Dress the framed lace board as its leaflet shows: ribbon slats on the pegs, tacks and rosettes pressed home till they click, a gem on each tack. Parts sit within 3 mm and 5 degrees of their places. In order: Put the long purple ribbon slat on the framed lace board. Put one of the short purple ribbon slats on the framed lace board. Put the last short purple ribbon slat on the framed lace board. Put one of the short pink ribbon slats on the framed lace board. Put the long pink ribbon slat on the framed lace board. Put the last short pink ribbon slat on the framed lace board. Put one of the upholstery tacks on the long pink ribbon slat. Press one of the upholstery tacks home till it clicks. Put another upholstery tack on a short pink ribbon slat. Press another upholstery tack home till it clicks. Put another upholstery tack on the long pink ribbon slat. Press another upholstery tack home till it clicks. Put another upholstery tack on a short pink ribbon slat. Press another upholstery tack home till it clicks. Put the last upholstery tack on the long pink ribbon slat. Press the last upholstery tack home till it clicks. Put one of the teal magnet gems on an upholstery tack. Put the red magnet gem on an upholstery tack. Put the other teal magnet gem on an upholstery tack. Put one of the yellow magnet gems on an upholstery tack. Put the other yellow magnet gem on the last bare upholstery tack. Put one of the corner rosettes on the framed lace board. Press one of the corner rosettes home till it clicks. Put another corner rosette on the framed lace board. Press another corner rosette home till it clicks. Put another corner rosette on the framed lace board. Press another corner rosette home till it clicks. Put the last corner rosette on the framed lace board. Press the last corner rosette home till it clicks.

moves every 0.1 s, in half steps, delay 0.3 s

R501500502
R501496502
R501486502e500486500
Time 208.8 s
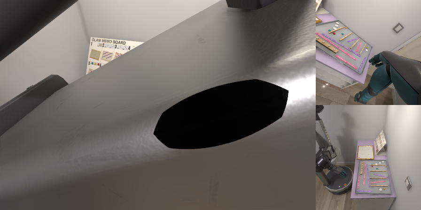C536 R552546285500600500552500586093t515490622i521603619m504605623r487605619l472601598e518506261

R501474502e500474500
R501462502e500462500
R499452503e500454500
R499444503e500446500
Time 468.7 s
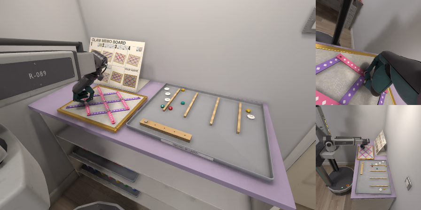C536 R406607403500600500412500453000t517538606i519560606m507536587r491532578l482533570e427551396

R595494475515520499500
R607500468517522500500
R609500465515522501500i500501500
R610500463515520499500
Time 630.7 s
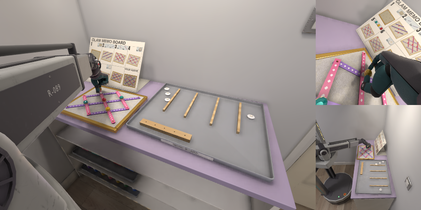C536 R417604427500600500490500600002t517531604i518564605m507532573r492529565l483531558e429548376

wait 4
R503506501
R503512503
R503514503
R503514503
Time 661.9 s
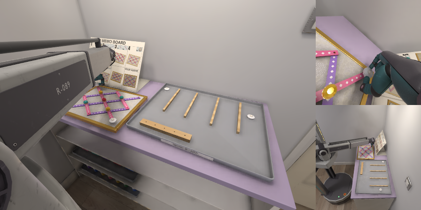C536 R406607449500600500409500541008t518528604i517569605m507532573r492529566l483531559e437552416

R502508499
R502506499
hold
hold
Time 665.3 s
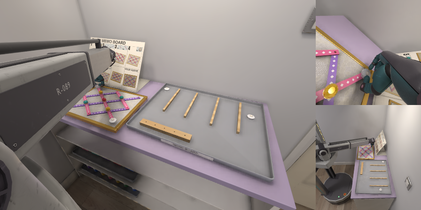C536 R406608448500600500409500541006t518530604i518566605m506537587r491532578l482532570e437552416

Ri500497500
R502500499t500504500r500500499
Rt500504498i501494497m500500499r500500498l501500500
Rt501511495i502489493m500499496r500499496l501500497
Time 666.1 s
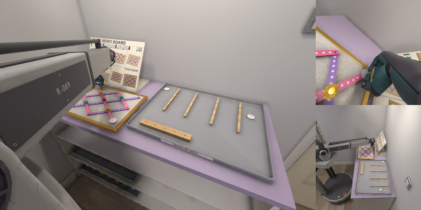C536 R406608448500600500409500541000t518537601i520555601m506536585r491531577l482532569e436552416

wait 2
R500500500
R500504500
R502508499
R503510501
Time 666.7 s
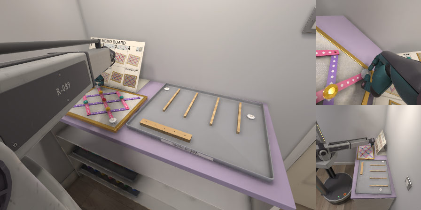C536 R406608448500600500409500541001t518533604i519562604m506537587r491532578l482532570e436552416

R503510501
R503512501t500500501
R503516501
R503518501t500499502
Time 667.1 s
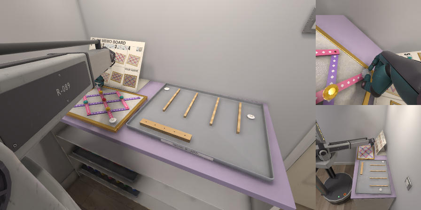C536 R406609448500600500409500541001t518534603i519562604m506537587r491532578l482532570e436553416

R502518499t500499503i499500502
hold
R504518501t501500502i500499501
Rt501503500i501497499m500499497r500499497l501499498
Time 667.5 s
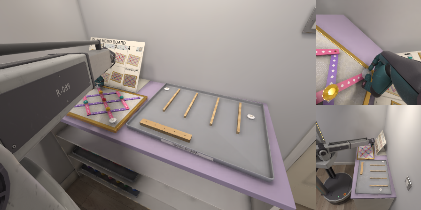C536 R406609448500600500409500541000t517535602i519562603m506537587r491532578l482532570e436554416

Rt501505499i501495498m500498496r500499496l502499496
R503516501m500498496r500499496
R502512499t501505499i501493498m500498496r500499496l502500496
R502506499t501506499m500498496r500499496l501499496
R502500499m500498496r500499496l501499496
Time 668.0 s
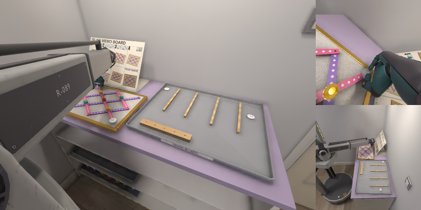C536 R406609448500600500409500541000t518535601i519562603m506535584r492531575l482532567e436554416

R501494502t501505500i500497501m500499496r500499496l501499496
R501486502t501504500i500499501m500499496r500499496l501500496
R502478499t500502499l500500498
R511468490500504500500t500501499i500501500m500500501r500500501l500500501
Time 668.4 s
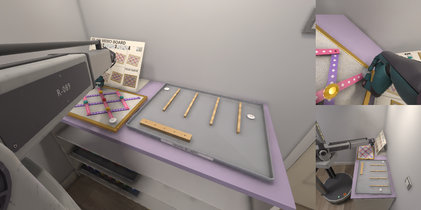C536 R406609448500600500409500541000t518536602i520558602m507533579r492530572l483531562e436553416

R524464479500510500500t499495501i499504501m500501503r500501503l499500506
R545474459500522500500t500492502i499508502m500502505r500502505l500500505
R561490444500532500500t499490501i498510502m500503505r499502505
R571498438501536502500t499489501i498511502m500503505l500501502
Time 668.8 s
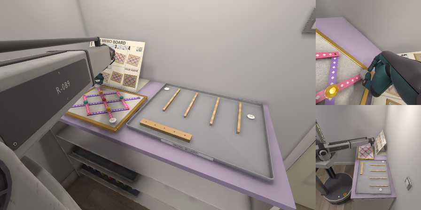C536 R407604447500600500410500543000t518538602i520557602m507532577r492529570l483530560e437550415

R577500441500536500500t498490502i498511501m500501503r500501503l500501503
R579500446500536500500t499493501m500501503r500500503l499502506
R581500452500536500500r500500502l499502504
R586500461498536501500i500501500m500501502l500501502
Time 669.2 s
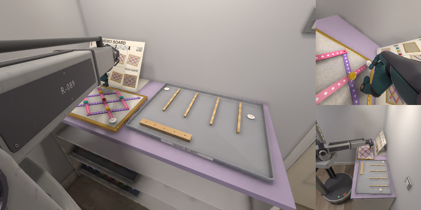C536 R420602436499600501421499562011t517526604i517569605m507536583r491531575l483531565e445547399

R589502470497536499500l500500502
R595502481499536498500l500500501
R598500488499536498500l500500501
R602500500499536498500
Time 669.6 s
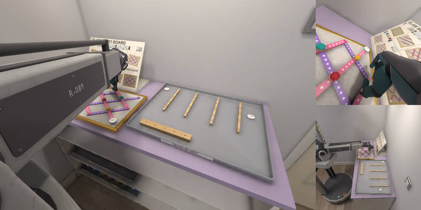C536 R437602427499600500440499580019t516521605i517575605m507536586r491531578l482532569e456546383

R605500509499536498500
R609500518500536500500
R608500527500534500500
R606500534499532498500
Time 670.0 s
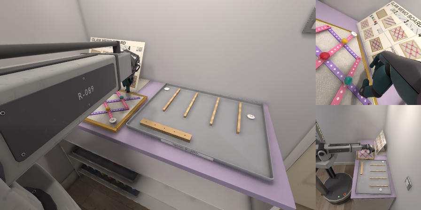C536 R457602425499600500463500593019t516521605i517575605m507537586r491531578l482532570e467546377

R605500537499530498500
R604500541499530498500
R603500544501530497500
R602500546501528497500
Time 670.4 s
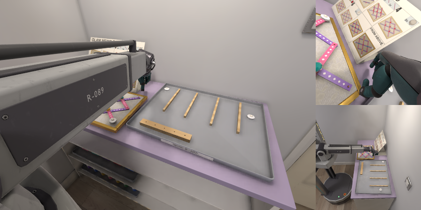C536 R479602431499600500486500599019t516521605i517575605m507537586r491531578l482532570e481546379

R600500547500528500500
R591502546500526500500
R580508539499522498500
R549524525501512497500
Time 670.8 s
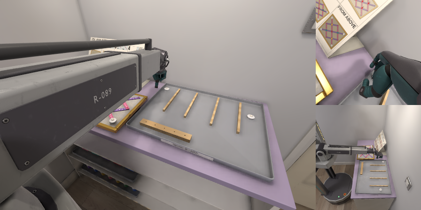C536 R500602440499600500507500600019t516521605i517575605m507537586r491531578l482532570e494547387

R521538512501506497500
R505528502
hold
hold
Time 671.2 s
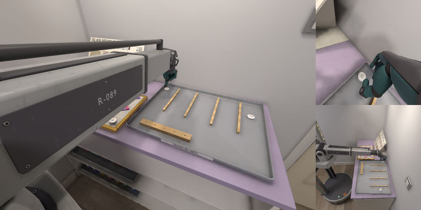C536 R513605446499600500520500598019t516521605i517575605m507537586r491531578l482532570e504549395

hold
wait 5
R503512501
R503524501
R503530503
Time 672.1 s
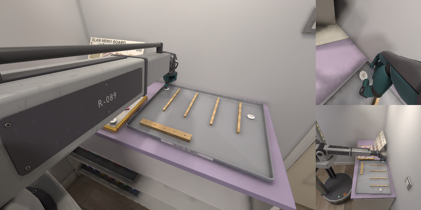C536 R513608447500600500521500598019t516521605i517575605m507537586r491531578l482532570e504552395

R503528501
R503524501
R502518499
R502512499
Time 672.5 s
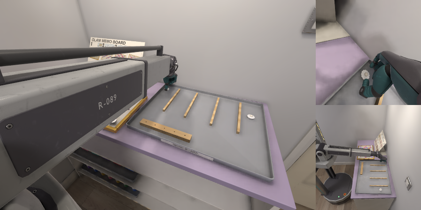C536 R514612447500600500521500598019t516521605i517575605m507537586r491531578l482532570e504555396

R502506499
R502502499
R502502499
hold
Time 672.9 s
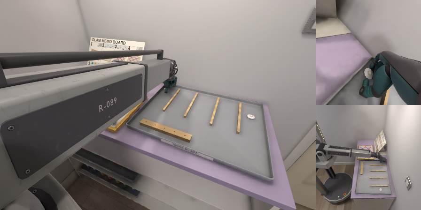C536 R514616447500600500521500598019t516521605i517575605m507537586r491531578l482532570e504559396

hold
Rt501503499i500497500
Rt501504499i500495500
Rt501504499
Rt501504500
Ri500495500
hold
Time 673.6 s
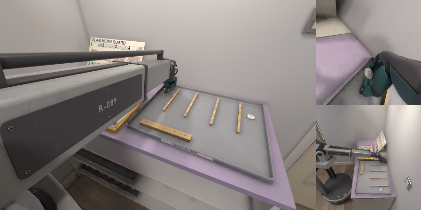C536 R514616447500600501521499598016t517524604i517573605m507537586r491531578l482532570e504559396

Rt500502500i501495500
Rt499499500i500499500
Rt500501499i501497499m500499498r500499497l501500499
Rt500502498i501496498m500498496r500499496l502499496
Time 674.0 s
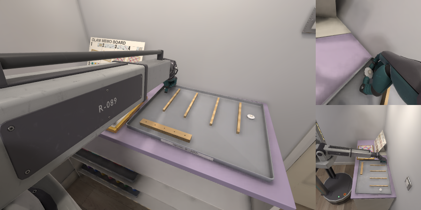C536 R514616447500600501521499598011t518527604i517570605m507537586r491531578l482532570e504559396

Rt501504498i501495498m500498496r500499496
Rm500498496r500499496l502499496
Ri500496499m500498496r500499496l501499496
Rm500499496r500499496l501499496
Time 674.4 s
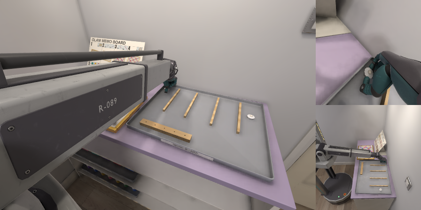C536 R514616447500600501521499598010t517527604i518569605m507535583r491531576l483531567e504559396

Rm500499496r500499496l501500497
R502498499m500499496r500499496l501500498
R502494499m500499496r500499496l500501498
R502488499
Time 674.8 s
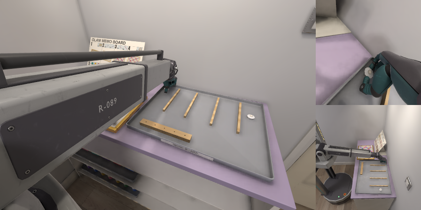C536 R514616447500600500521499598009t518527603i517569604m507533579r492529572l483530562e504559396

R502482499m500500497r500500496l500501499
R502478499
R502476499
R502466499
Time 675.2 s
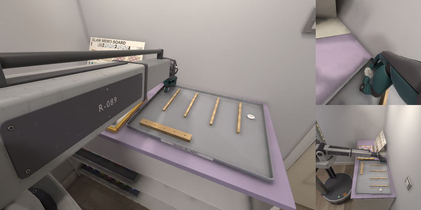C536 R514615447500600500521500598008t518527604i517569605m507532574r492528569l483531559e504558396

R499450498
R483448487499496503500
R455462469499490503500
R434480453500484500500
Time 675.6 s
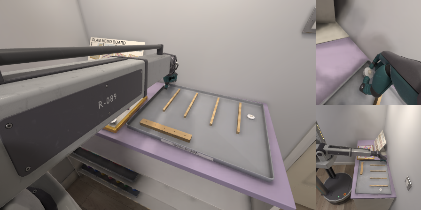C536 R514608447500600500521500598008t518527604i517569605m507533573r492529567l483531559e504554396

R423492445500482500500
R418498442500482500500
R418500442500482500500
R418500442499482503500
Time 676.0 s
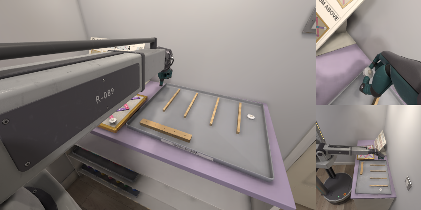C536 R504601440500600500513500599008t518527604i517569605m507533573r492529567l483531559e498546390

R420500442499482503500
R423502445499482503500
R431506450500484500500
R449516463498488501500
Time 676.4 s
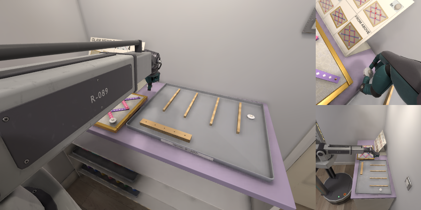C536 R486601428500600500500500600008t518527604i517569605m507533573r492529567l483531559e486546377

R474528482
R492530494499498503500
R500518500
hold
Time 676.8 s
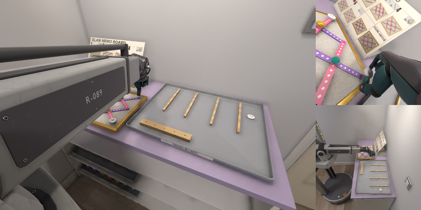C536 R473603418500600500490500600008t518527604i517569605m507533573r492529567l483531559e476547367

hold
hold
hold
hold
hold
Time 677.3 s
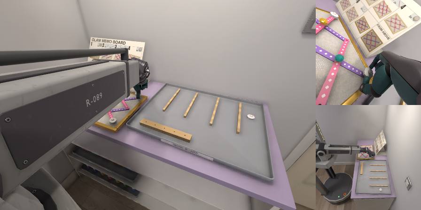C536 R473606418500600500490500599008t518527604i517569605m507533573r492529567l483531559e475550367

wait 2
R502506499
R504510501
R504514501
R503512501
R502510499
R502508499
R502506499
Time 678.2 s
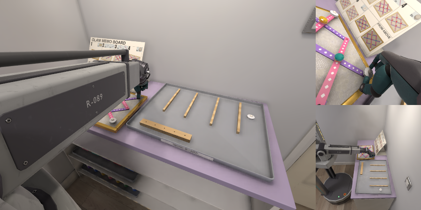C536 R473608418500600500490500599008t518527604i517569605m507533573r492529567l483531559e476551367

R502504499
R502504499
hold
R503502501
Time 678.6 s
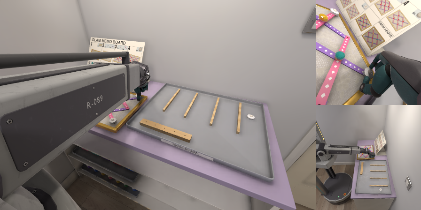C536 R473610418500600500490500599008t518527604i517569605m507533573r492529567l483531559e475553367

hold
hold
hold
Rt499502500i500498500
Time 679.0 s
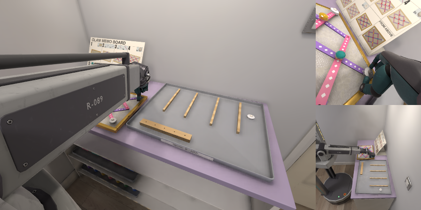C536 R473611418500600500490500599008t518527604i517569605m507533573r492529567l483531559e475553367

Rt499500500i500501500r500500501
Rt500499500r500500501
Rr500500499
Rt500498500i500501500r500500499
Rt500498500
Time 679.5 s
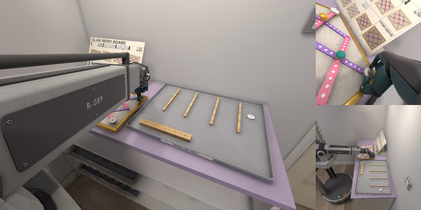C536 R473611418500600500490500599009t518527604i517570605m507533573r492529568l483531559e476553367

Rt500497500i500503500
Ri500502500m500501505r500500503l500500502
Rt499498500m500502509r500502505l500499506
Rm500503509r499502505
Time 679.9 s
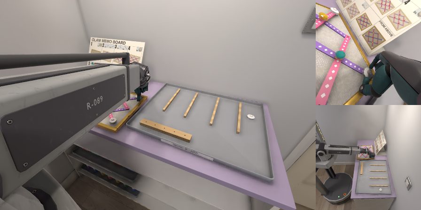C536 R473611418500600500490500599012t518525604i517571605m507533573r492529568l483531559e476553367

Rm499502508r499502505l499500504
Rm499502506l500500503
Rr500501503
Rl500501502
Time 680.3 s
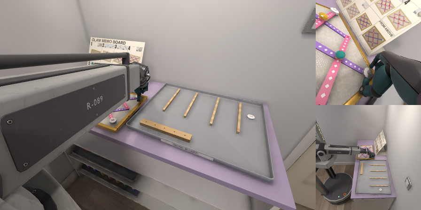C536 R473611418500600500490500599016t517523604i517572605m507535581r492530573l483530564e476553367

Rr500500502l500501503
R502496499l500502504
R502492499
R502488499l500501502
R502486499
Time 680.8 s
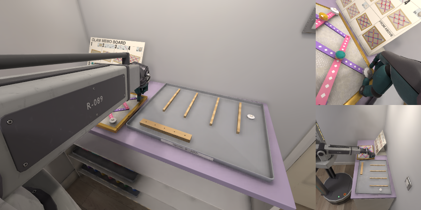C536 R473611418500600500490500599016t517523604i517573605m506536586r491532577l482531567e476553367

R502488499
hold
R503498501
Rt500501500i500499500
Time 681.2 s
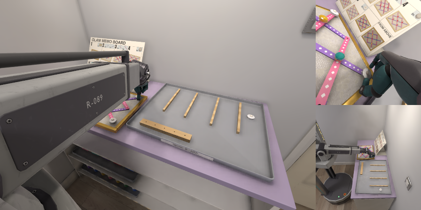C536 R473609418500600500490500599016t517523604i517573605m506536586r491531578l482532570e475552367

Rt500505500i500495500
Rt500508500i500492500
Ri500495500
Rt501504498i501496498m500500499r500500498l501500500
Rt500496500i500499500m500500501r500500499l500500501
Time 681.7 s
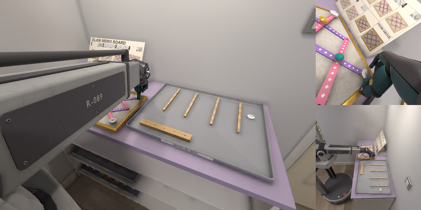C536 R473608418500600500490500599015t517524604i517571605m506536586r491531578l482532570e475551367

Rt500499500i500496500
Rt500501501
hold
Rt500504500
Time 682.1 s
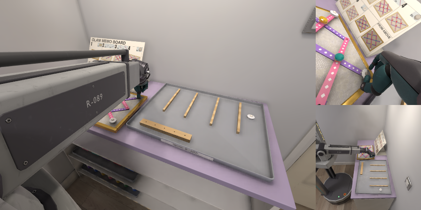C536 R473608418500600500490500599006t518530603i518565604m506536586r491531578l482532569e475551367

Rt500506497i501493496m500500498r500499498l501500500
Rt500501500i500499500m500501500r500499500l500501501
Rt500501500i500499500r500499500
R503502501i499503502m500500501r500500501
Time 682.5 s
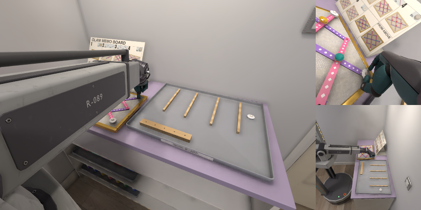C536 R473608418500600500490500599003t518531604i518563605m506536587r491532578l482532570e475551367

hold
R500502500r500500499
R500502500i500501500r500500499
hold
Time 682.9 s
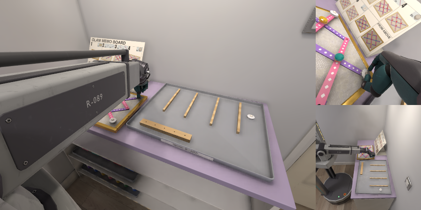C536 R473608418500600500490500599000t518534604i519561604m506537587r491531578l481532570e476551367

R503502501
R502506499
R502508499
R502508499
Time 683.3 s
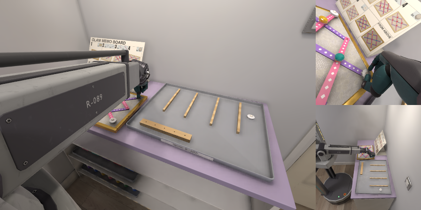C536 R473608418500600500490500599000t518534603i518562605m506536587r491531578l481533571e475551367

R503510501
R503514501t500499501
R502516499
R502516499
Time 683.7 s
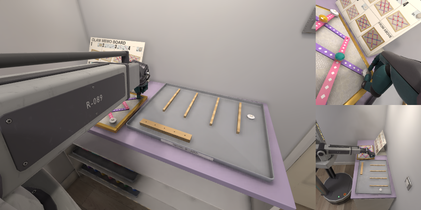C536 R473609418500600500490500599000t518534603i519562604m506536587r491531578l481533571e475552367

R504518499
Rt500499503
Rt500501502i500499501m500500499r500500499l501500500
Rt501504500i501495499m500499496r500499496l501499497
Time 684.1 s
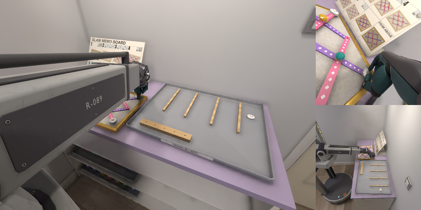C536 R473610418500600500490500599000t517534602i519562603m506536587r491531578l481533571e475553368

Rt501507499i501492498m500498496l502499496
Rm500498496r500499496
R503512501t501506499m500498496r500499496l502500496
R503506501i501493498m500498496r500499496l501499496
R502500499t501505499i501495499m500499496r500499496
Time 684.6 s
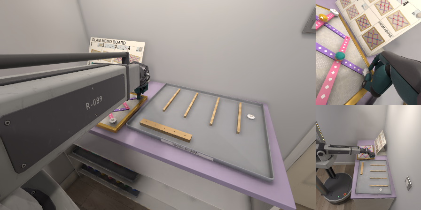C536 R473610418499600501490499600000t518535601i519562603m506535584r491530576l482532568e476553368

R502496499t500503500i500498500m500499496r500499496l501499496
R501488502t500501500i500501501m501499496r500499496l501500496
R503478501m500499497l501500498
R516466496500502500500t500499500m500500502r500500501l500500502
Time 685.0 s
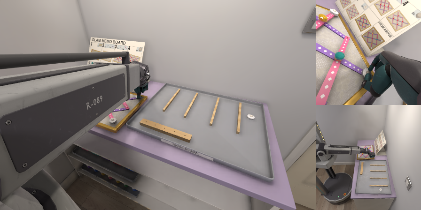C536 R473610418500600500490500599000t518536602i519558602m506533579r492529572l483531563e476553367

R533460490500508500500t500497501i500503501r500501503l499501506
R563470482500514500500t500493502i499506502m500501503l499500505
R592488471500520500500t499490501i498509502m500501503r500501503
R607498468500524500500t499490502i498511502m500501503r500501503l500501502
